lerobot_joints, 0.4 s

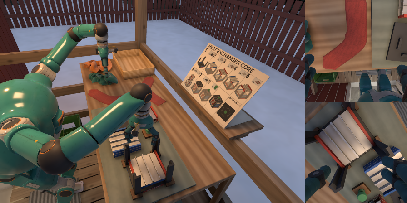R joints 132 82 -83 82 -72 105 58, 541 -342 195, 1 0 -100, -89 46 -1, 81, tips 0 -50 145, 12 48 147, -12 48 147. L joints 145 78 -83 103 -57 105 -30, 439 207 244, 0 0 -100, 0 -100 0, 126, tips 0 75 145, 12 -74 147, -12 -74 147. Torso joints 379. Camera 436 -808 770, 23 75 -61, 96 -26 4
{"right_j1.pos": 131.9, "right_j2.pos": 81.6, "right_j3.pos": -82.5, "right_j4.pos": 82.0, "right_j5.pos": -72.0, "right_j6.pos": 104.8, "right_j7.pos": 58.3, "right_grip.pos": 64, "right_thumb_x.pos": 0.0, "right_thumb_y.pos": -49.5, "right_thumb_z.pos": 145.3, "right_index_x.pos": 11.5, "right_index_y.pos": 48.1, "right_index_z.pos": 146.8, "right_middle_x.pos": -11.5, "right_middle_y.pos": 48.4, "right_middle_z.pos": 146.9, "left_j1.pos": 145.5, "left_j2.pos": 77.8, "left_j3.pos": -82.5, "left_j4.pos": 103.1, "left_j5.pos": -57.4, "left_j6.pos": 104.9, "left_j7.pos": -29.6, "left_grip.pos": 100, "left_thumb_x.pos": 0.0, "left_thumb_y.pos": 75.1, "left_thumb_z.pos": 145.4, "left_index_x.pos": 11.5, "left_index_y.pos": -74.0, "left_index_z.pos": 146.6, "left_middle_x.pos": -11.5, "left_middle_y.pos": -74.0, "left_middle_z.pos": 146.6, "t1.pos": 379.1}

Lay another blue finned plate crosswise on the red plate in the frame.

{"right_j1.pos": 133.6, "right_j2.pos": 79.8, "right_j3.pos": -81.9, "right_j4.pos": 90.8, "right_j5.pos": -68.4, "right_j6.pos": 103.5, "right_j7.pos": 87.6, "right_grip.pos": 64, "right_thumb_x.pos": 0.0, "right_thumb_y.pos": -49.8, "right_thumb_z.pos": 145.3, "right_index_x.pos": 11.5, "right_index_y.pos": 48.5, "right_index_z.pos": 146.8, "right_middle_x.pos": -11.5, "right_middle_y.pos": 48.8, "right_middle_z.pos": 146.8, "left_j1.pos": 145.5, "left_j2.pos": 77.8, "left_j3.pos": -82.5, "left_j4.pos": 103.1, "left_j5.pos": -57.4, "left_j6.pos": 104.9, "left_j7.pos": -29.6, "left_grip.pos": 100, "left_thumb_x.pos": 0.0, "left_thumb_y.pos": 75.1, "left_thumb_z.pos": 145.4, "left_index_x.pos": 11.5, "left_index_y.pos": -74.0, "left_index_z.pos": 146.6, "left_middle_x.pos": -11.5, "left_middle_y.pos": -74.0, "left_middle_z.pos": 146.6, "t1.pos": 379.0}
